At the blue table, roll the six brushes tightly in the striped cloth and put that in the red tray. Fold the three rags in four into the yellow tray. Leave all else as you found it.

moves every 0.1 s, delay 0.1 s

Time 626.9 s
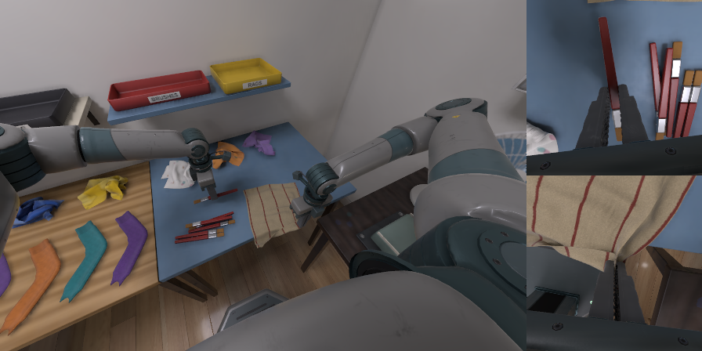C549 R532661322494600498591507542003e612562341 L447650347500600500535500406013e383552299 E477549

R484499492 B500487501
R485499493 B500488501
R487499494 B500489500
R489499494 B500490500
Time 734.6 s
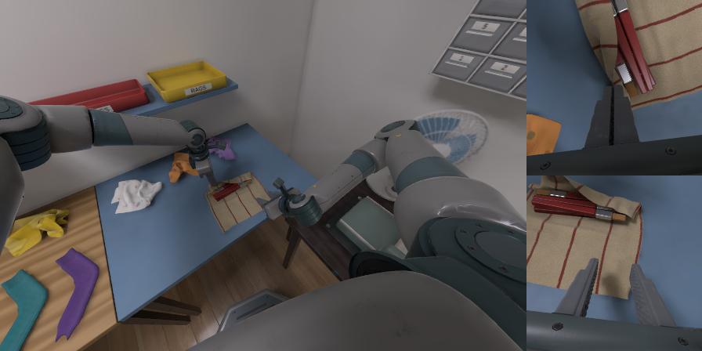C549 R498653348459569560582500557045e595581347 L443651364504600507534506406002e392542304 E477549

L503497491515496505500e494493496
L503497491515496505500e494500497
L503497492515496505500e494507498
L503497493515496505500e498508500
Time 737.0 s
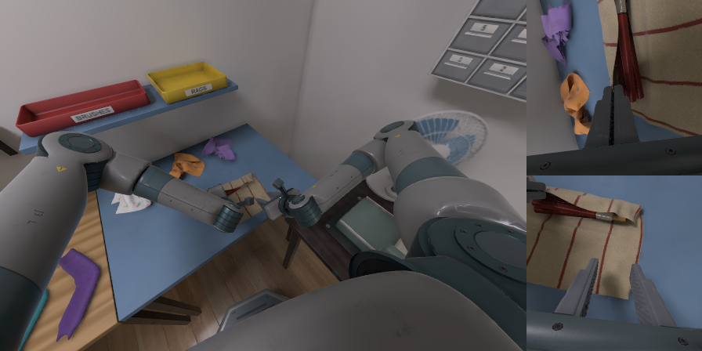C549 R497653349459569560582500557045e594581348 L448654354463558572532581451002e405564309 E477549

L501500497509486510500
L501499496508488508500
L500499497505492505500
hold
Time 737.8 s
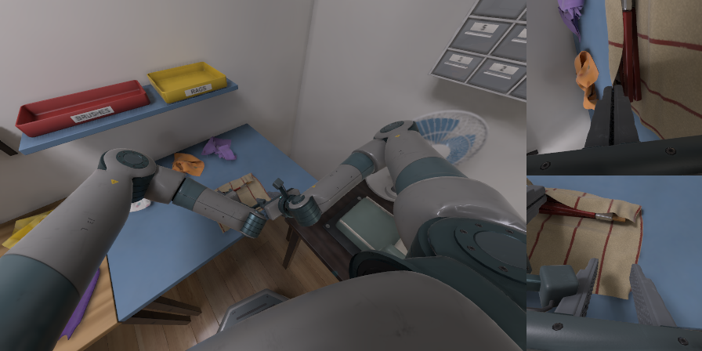C549 R497653349459569560582500557045e594581348 L449654353442542569528591469002e419576311 E477549

L500499499500500500505
hold
hold
L499498499
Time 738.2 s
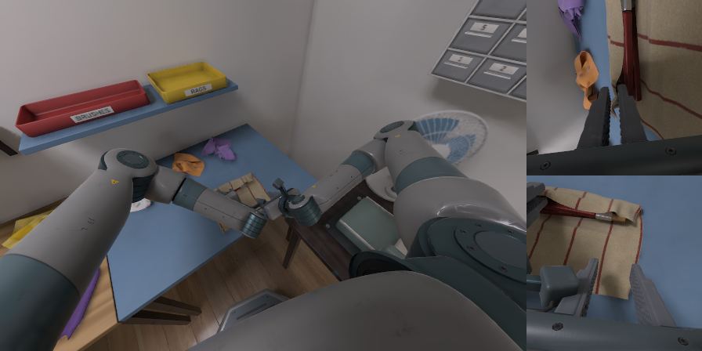C549 R497653349459569560582500557045e594581348 L449654353442542569528591468012e420576311 E477549

hold
L499498499500500500509
hold
hold
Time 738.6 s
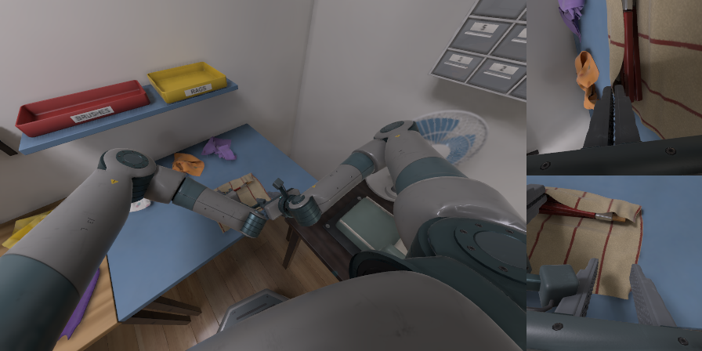C549 R497653349459569560582500557045e594581348 L449654354442542569528591468007e419576311 E477549

hold
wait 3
L502497495499501499500e499495501
L504496491498503498500e497493501
L507494488497504497500e495491501
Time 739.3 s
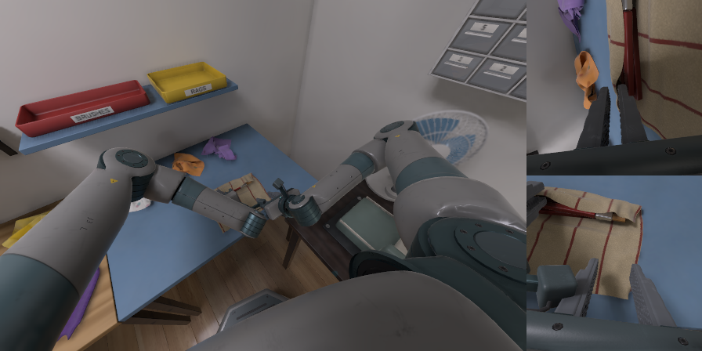C549 R497653349459569560582500557045e594581347 L449654353442543569528590467012e419576311 E477549

L508494487496504496500e494490501
L508494488496504496500e494493500
L506496489497503497500e495495500
L504497493
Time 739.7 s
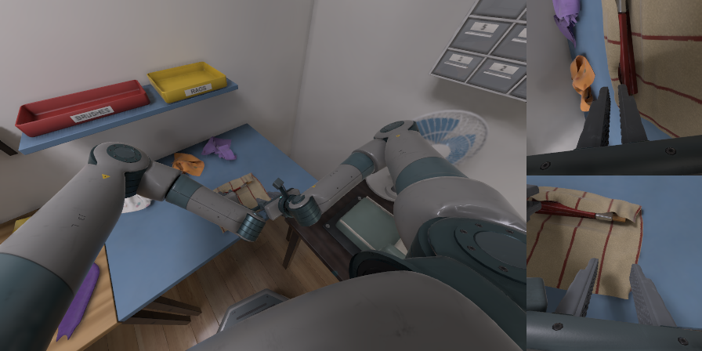C549 R497653349459569560582500557045e594581348 L452652349448549570530587462012e417572311 E477549

hold
hold
hold
L500498497501498497500
L500497494502496495504
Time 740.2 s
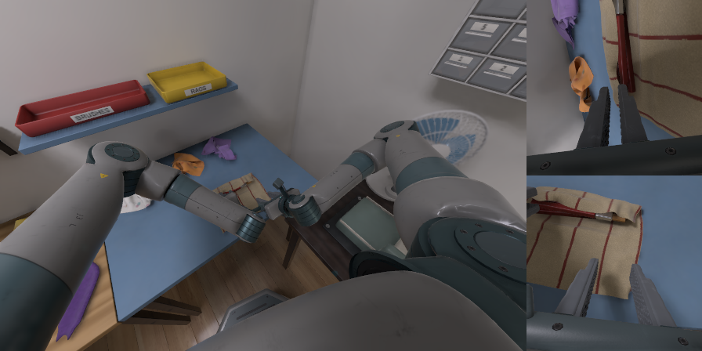C549 R497653349459569560582500557045e594581348 L453651348449550570531587461012e417572311 E477549

L500496492504494492500
L501496491505493491505
L501495490505492490500
L501495488505491489503
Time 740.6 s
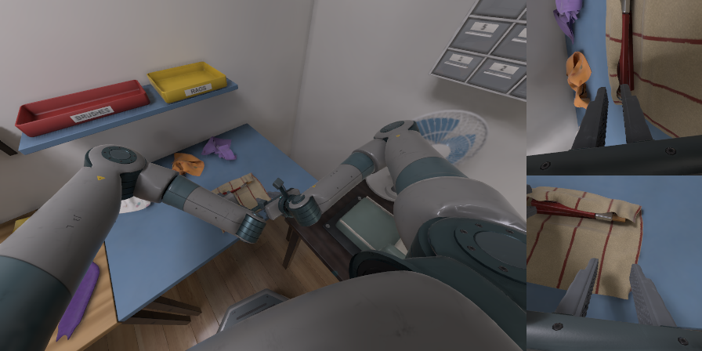C549 R497653349459569560582500557045e594581348 L453650346449551569540585466019e415574311 E477549

L501494488506490488500
L502495488507490488503e494507497
L502495487507490488500e500499500
L503494488507490487503e503491503
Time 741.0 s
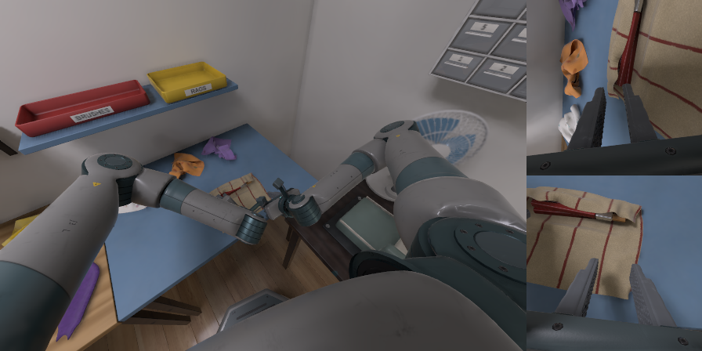C549 R497653349459569560582500557045e594581348 L454649342449554566556580478024e412578309 E477549

L503495488506489487500e503491503
L502496488506489487500e502493502
L502497488506489487500e502496501
L502498489506489487505e501496501
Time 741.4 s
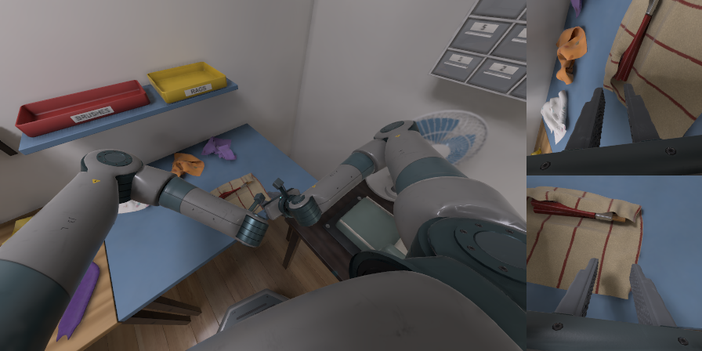C549 R497653349459569560582500557045e594581348 L455647338449557564570571492027e413575310 E477549

L503499490506490487500e501499500
L504501491506490487500e500499500
L504502491507489487500e499504499
L504503490507489486505e499506498
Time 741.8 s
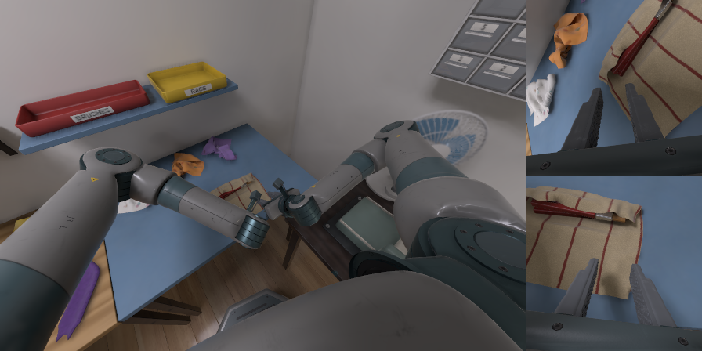C549 R497653349459569560582500557045e594581348 L456647334451561562581558507032e413574310 E477549

L504503490507488486500e498506498
L504504490507488485500e497505498
L504504490507488485500e496507497
L504505490507488485504e496510496
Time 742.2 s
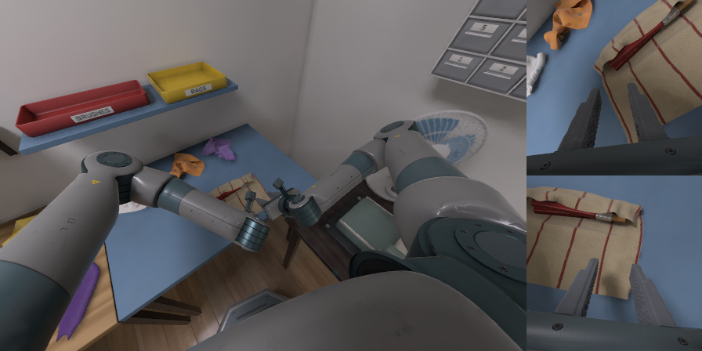C549 R497653349459569560582500557045e594581348 L458649331452564561587542524037e413576310 E477549

L504505491507488486500e496511496
L504505491507489486500e496510496
L504505492507490487500e496510496
L504504492507490488503e496508497
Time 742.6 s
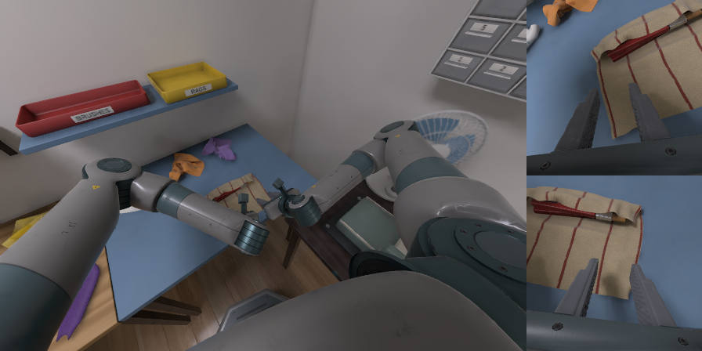C549 R497653349459569560582500557045e594581348 L459651328455567559588523541041e412580308 E477549

L503504493506491489500e497507497
L503503494505492490500e496506497
L502503495504493492500e496507497
L502502496503495493500e497506497
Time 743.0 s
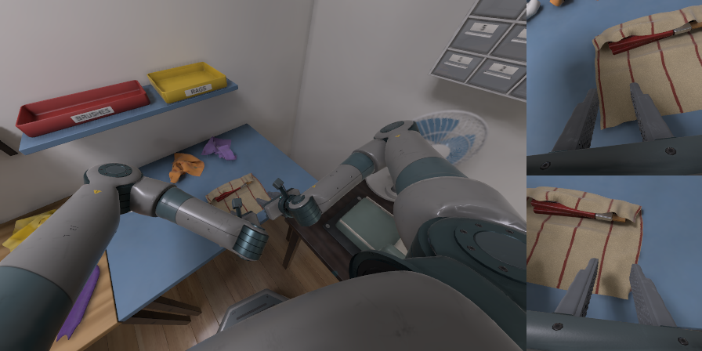C549 R497653349459569560582500557045e594581348 L461653326458569560585507552044e411583307 E477549

L501501496502497496500e498502499
hold
hold
hold
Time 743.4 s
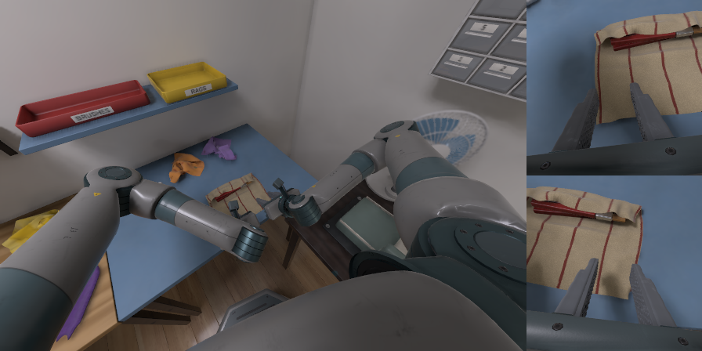C549 R497653349459569560582500557045e594581348 L462653325460570560583500556044e410584307 E477549

hold
R500502498 L500502499
R500506497 L501506498
R500510496 L502510496
R500512495 L502512496
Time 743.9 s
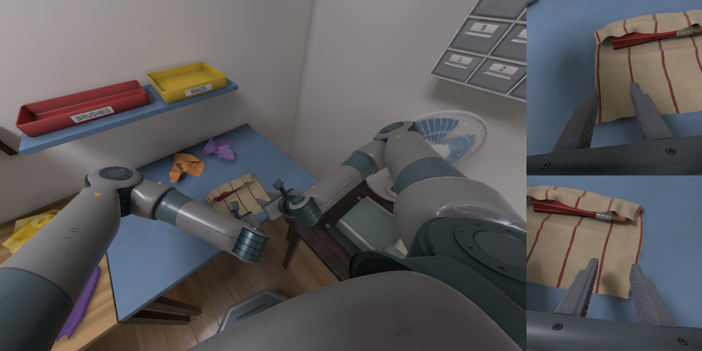C549 R497654348459569560582500557045e594582347 L462654325460569559583500556044e410585306 E477549

R500512495e496506500 L502512496
R500512495e496506500 L501512496
R499510496 L502511496
R499508496 L501509497
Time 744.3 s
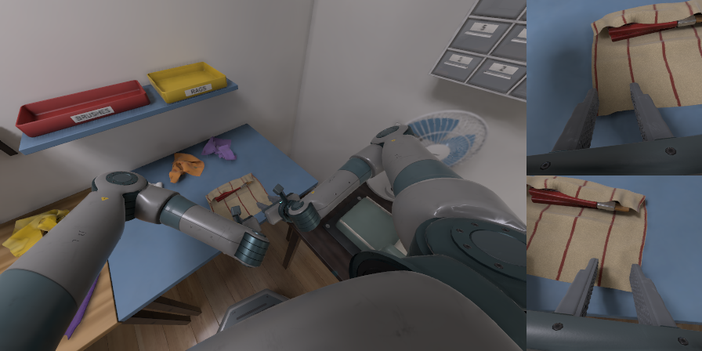C549 R498659347459569560582500557045e593585347 L462659324459569560583500556044e412589306 E477549

L501504498
L500501498
hold
hold
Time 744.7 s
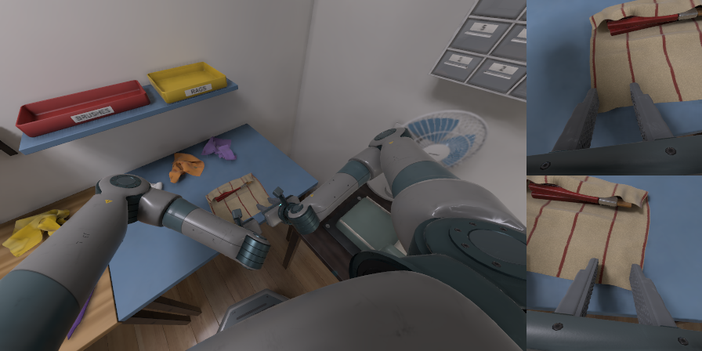C549 R497661347459568560582500557045e593586347 L463661323460569560583500556044e412590305 E477549

R500501499499500499497 L499500499500500500497
hold
L500501499
hold
R500501499500500500496 L500501499499500500496
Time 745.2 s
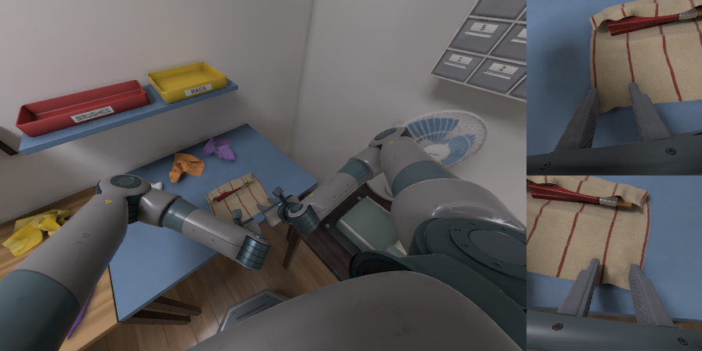C549 R497661347459569560582500557042e593586347 L463661323460569560583500556042e412591305 E477549

hold
R500501499
hold
R500501499500501499495 L500501499500500500496
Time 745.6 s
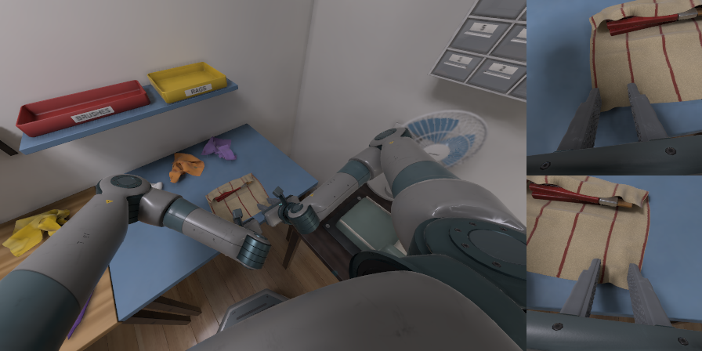C549 R497661347459568560582500557038e593586347 L463661324459569560583500556038e413591305 E477549

hold
hold
R500501499
R500501499499500500496 L499501499499500500495
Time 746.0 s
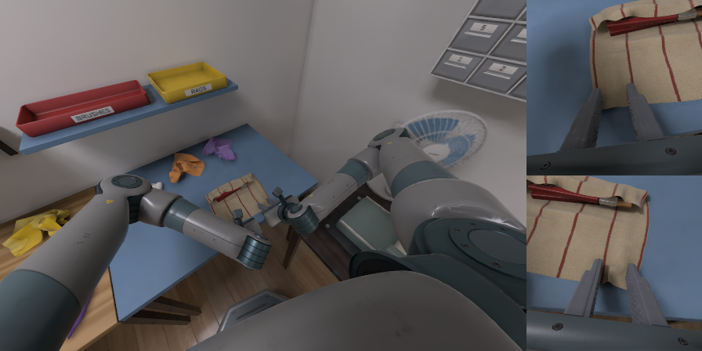C549 R497661347459568561583500556033e592587347 L463661324459569560583500556034e413591305 E477549

hold
R500501499
hold
R500501499500500499496 L499501499500500499496
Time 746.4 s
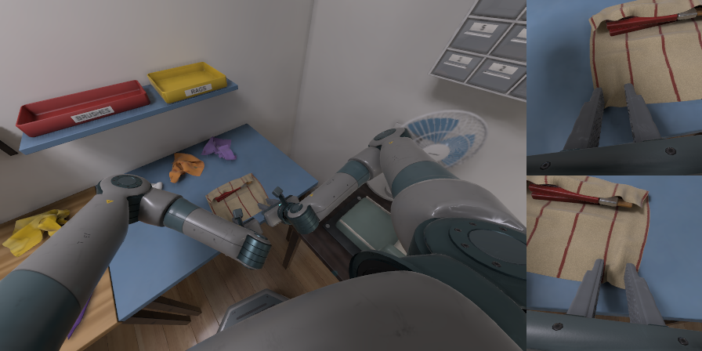C549 R497661347459569560583500556030e592587347 L463661324459569560583500556030e413591305 E477549

hold
R500501499 L500501499
hold
R500501499500500500495 L500501500499500500496
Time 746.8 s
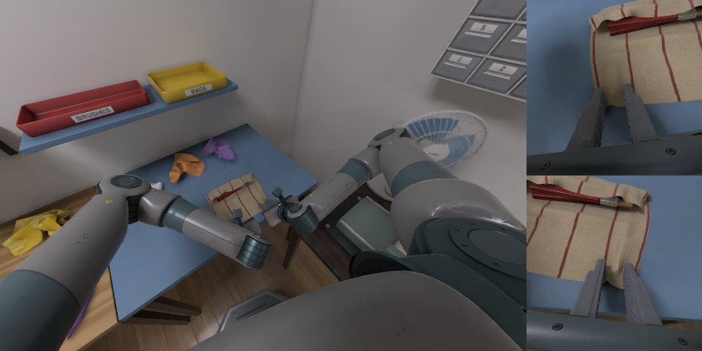C549 R497661346459569560583500556026e592587347 L463661324460569560583500556026e413591305 E477549

hold
R500501499
hold
R500501499499500499496 L500500499500500500495
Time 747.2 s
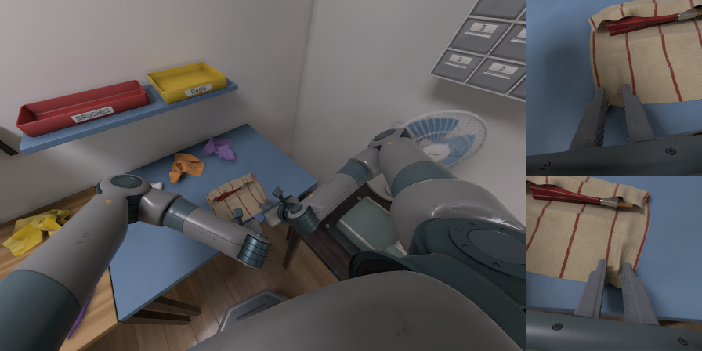C549 R497661346459568560583500556021e592587347 L463661324459570559583500556022e413591305 E477549

hold
R500501499
hold
R500501499500500500496 L500501499500500500496
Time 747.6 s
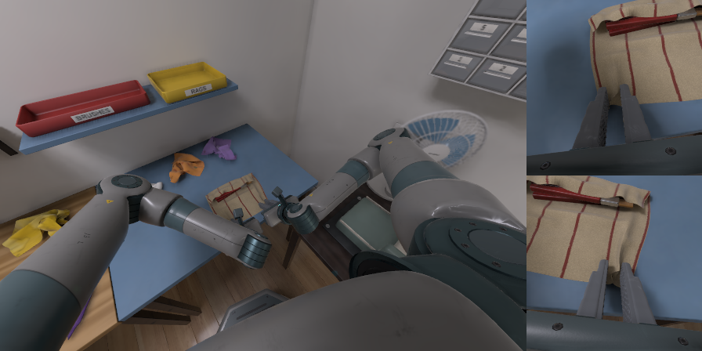C549 R497661346459569560582500557018e592587347 L464661324459569559583500556017e413591305 E477549

hold
R500501499
hold
R500501499500500499493 L500501499500500499493
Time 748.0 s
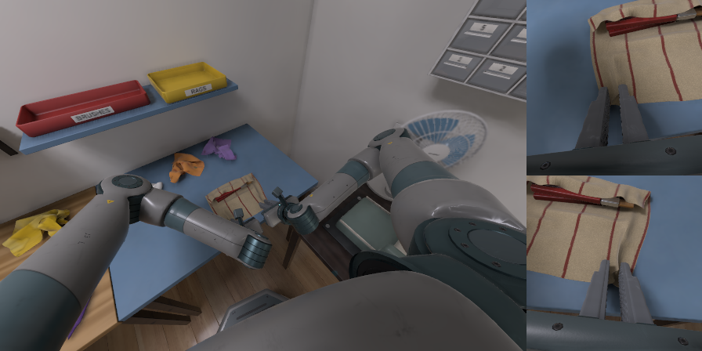C549 R497661346459569560582500557014e592587347 L464661324459569560583500556014e413591305 E477549

R500501499500500499493 L500501500500500499493
hold
hold
hold
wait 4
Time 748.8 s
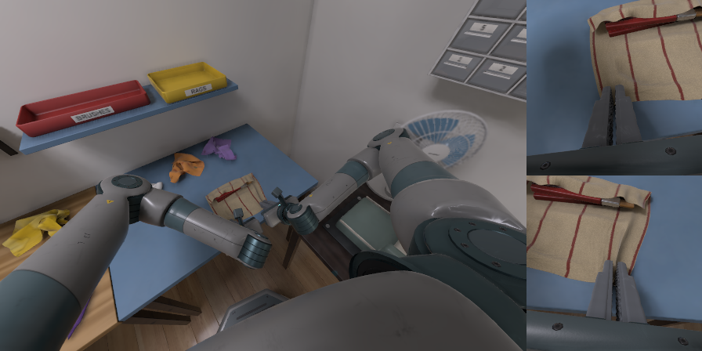C549 R497661346459569560582500557006e592587347 L464661324460569560583500556005e413591305 E477549

hold
hold
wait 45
R500498500 L499497500
R499494500 L499493500e498492503
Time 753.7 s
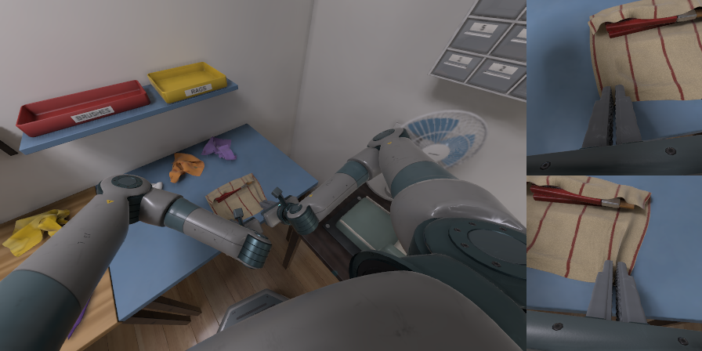C549 R497661346459569560582500557006e592587347 L464661324460569560583500556005e413591305 E477549

R498490501500501500495 L498489501500500500495
R497486502 L497485502
R497483503499500499500 L496483503499500500500e496478506
R497480506 L495481504498500499500e496468509
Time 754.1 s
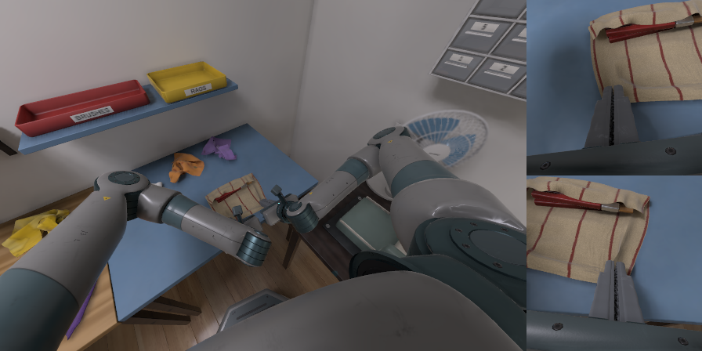C549 R496658346459569560583500556002e591586347 L464658325460569560583500556002e412588306 E477549

R496478507498500498500 L494479506497500498500e493465508
R495478508497500497500 L494478506496500498500e490466506
R495480507497500497500 L493480506496500498500e490467504
R496483506497500497500 L494483505497500498500e492468504
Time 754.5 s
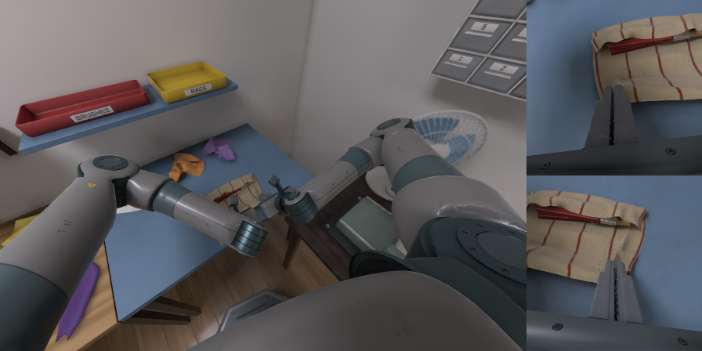C549 R494651349460571558582500557002e591579350 L462651327462572558583500556002e410577309 E477549

R498489503 L496490502
hold
hold
hold
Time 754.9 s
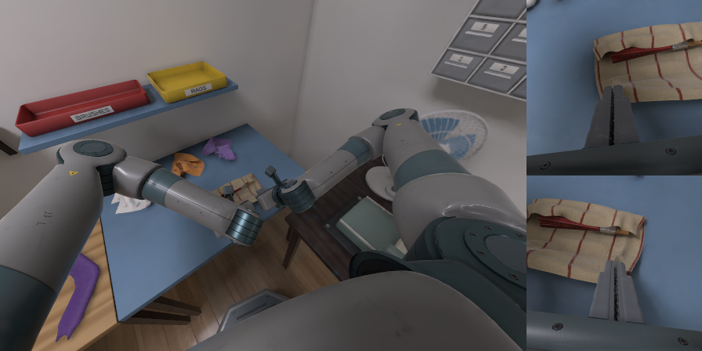C549 R493647350461574556582500557002e590574351 L461646329463574556583499555002e409568310 E477549

R497492505499501498500 L495492503498499499500
R494485509497501497500e492478507 L492485508496499498500
R490477514495501496500e491468509 L488478513495500497500
R489474517494500495500e490463508 L486475516494500497500
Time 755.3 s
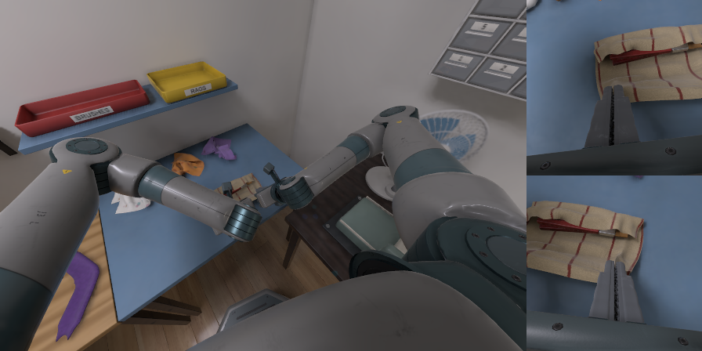C549 R492645352463575555583500556002e589571352 L460644330464576554583500556002e406566309 E477549

R487474519494500495500e491463508 L485475518493500496500
R487477520493500495500 L485477519493500495500
R486481521493500494500 L484481520493500495500
R486485522492500494500 L483485521492500495500
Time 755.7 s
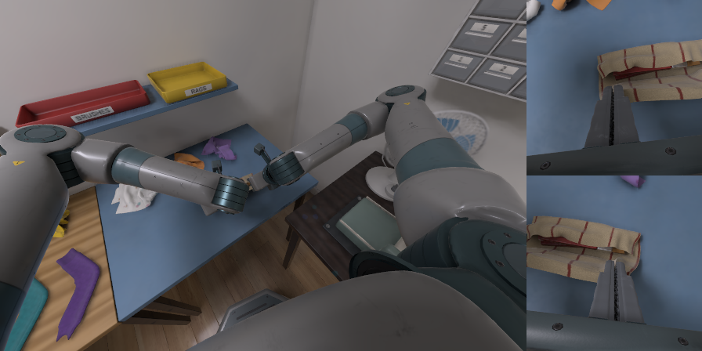C549 R488636358467581548582500557002e585559355 L456636337468582548583500556002e396557306 E477549

R485487523492501493500 L482488522491499494500
R484489524491501493500 L482490523491500494500
R483491524491501493500e476479506 L482493523491500494500e479490489
R483494524491500493500e475482506 L481495524491500494500
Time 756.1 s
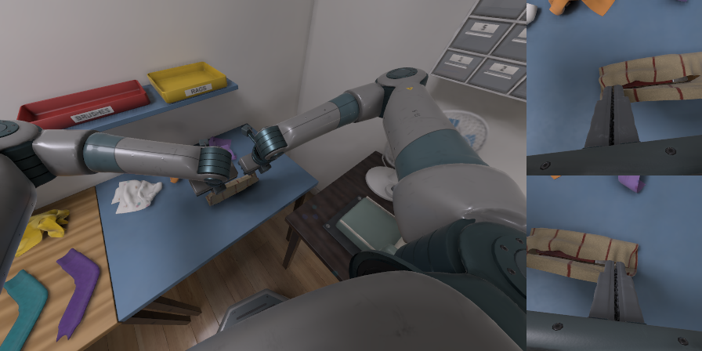C549 R483632366473588539583500556002e580550357 L450632345474589539583500556002e387552302 E477549

R483498525491500493500e471488506 L481499525490500493500
R483502526490500493500e468494506 L480503525490500493500
R482506526490500493500 L480508525489500493500
R482508526490500493500 L480509525490500493500
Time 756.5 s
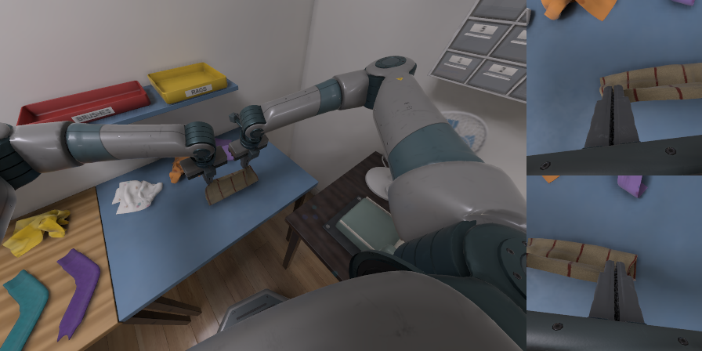C549 R476632376481594528583500556002e570546359 L444632354482594527583500556002e382551299 E477549

R484508522492500493500 L483509522491500494500
R488507518493500494500 L486507517493500495500
R493503510 L491504509
hold
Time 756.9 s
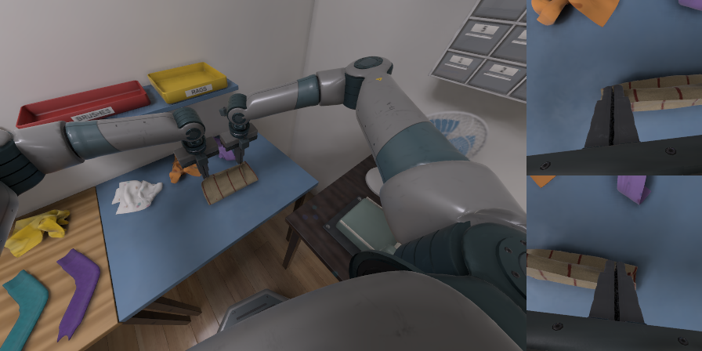C549 R471635384489598516583500556002e559547360 L439635362490598516583500556002e381554298 E477549

hold
R501499500
hold
hold
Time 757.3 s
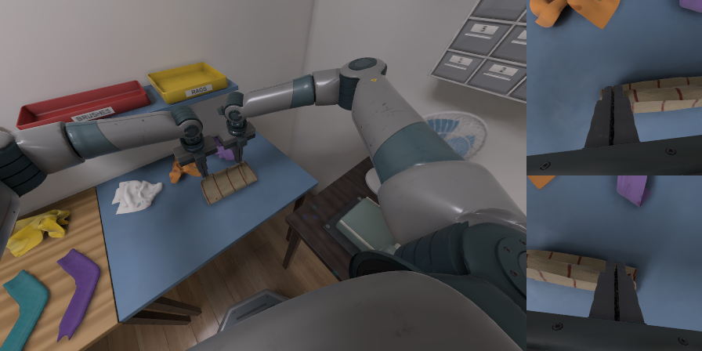C549 R470636385490598515583500556002e557547361 L438636363491598515583499556002e381555298 E477549

hold
hold
hold
hold
hold
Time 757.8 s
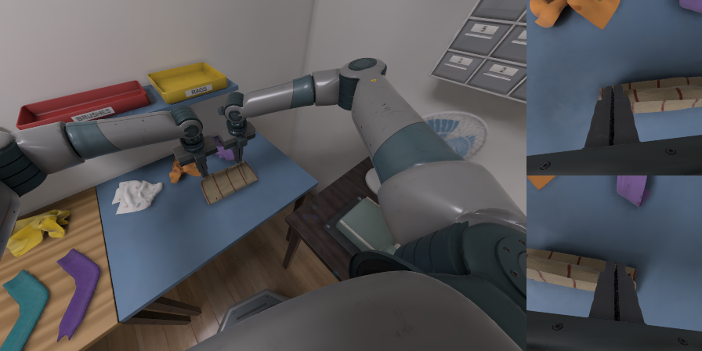C549 R470636385490598515583500556002e557547361 L438636363491598515583499556002e381555298 E477549

hold
hold
R498505504498500498500 L496506503497500499500
R495512508495500496500 L493513507495500497500
R492519512493500494500 L490520511492500496500
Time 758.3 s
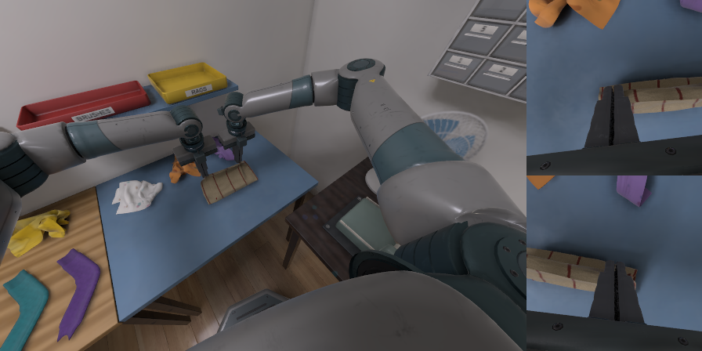C549 R469637386491599513583500556002e556548361 L437637364492599513583500556002e381555298 E477549

R491523514492500494500 L489524512491500495500
R491526512492500493500 L490527511490500494500
R493528510491500493500 L491529509490500493500
R495526508492500494500 L493528507491500494500
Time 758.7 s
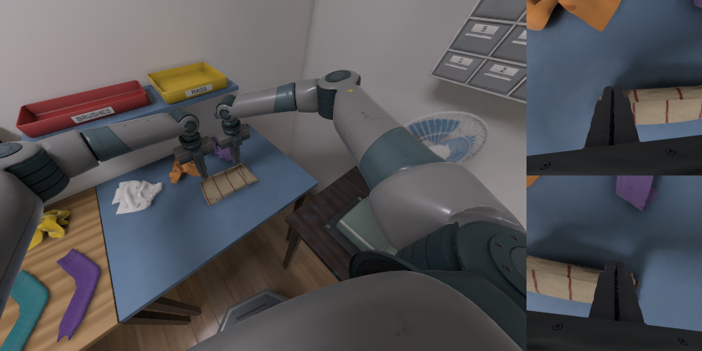C549 R466646391498600502583500556002e546554361 L434646369499600501583500556002e385562299 E477549

R496523506493500495500 L494525505493500495500
R498514503496500496500 L496516502496500497500
L498507500498500499500
R501500499500500499500
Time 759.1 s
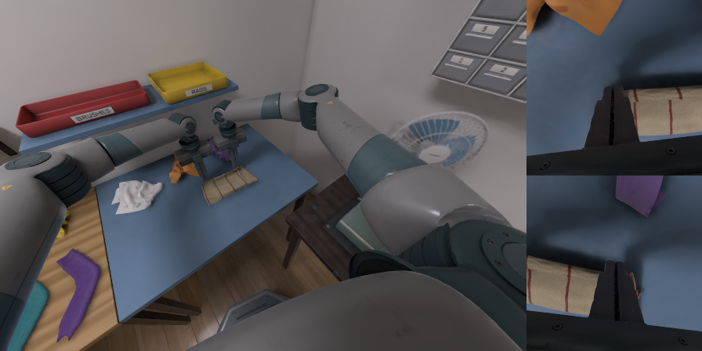C549 R465653393504600493583500556002e535561359 L433653371505600493583499556002e390569301 E477549

Re495498499
L499500498
hold
hold
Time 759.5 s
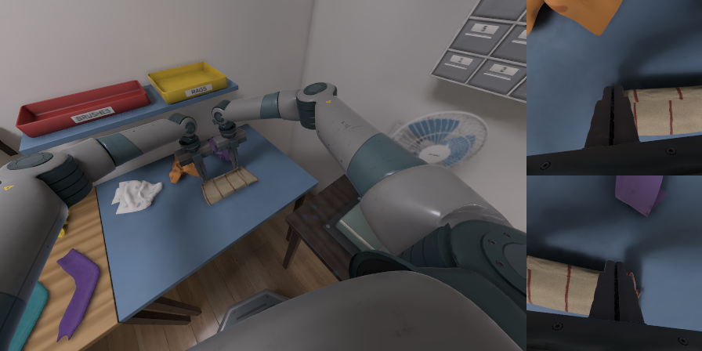C549 R465653393505600493583500556002e534561359 L432653371505600493583500556002e390570301 E477549

R500499500 L498500499
R499499501 L498500500
R499500502 L497501501
R499500502500500500510 L497501501500500501510
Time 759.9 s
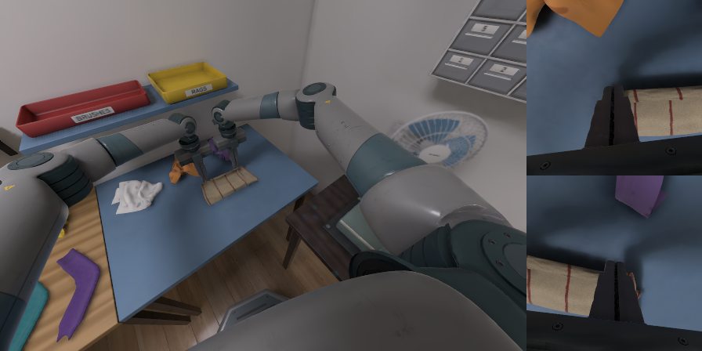C549 R464653393505600493583500556002e533561359 L432654371505600493583500556002e390570301 E477549

R500500501500500500507 L498501500500500500507
R499499499 L500500499500500500500
hold
R500498499501500500513 L500499499500500500513
